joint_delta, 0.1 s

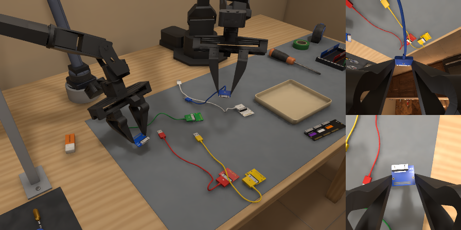R joints 68 27 88 -26 57 -105, 318 -40 57, 41 2 -91, 9 -100 1, 34. L joints 40 11 94 12 40 -22, 441 112 171, 35 -48 -81, 82 57 2, 25. Camera 740 -326 498, -58 55 -61, 69 72 -1

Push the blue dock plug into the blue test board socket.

R497483526508469454490 L503500494558523399490
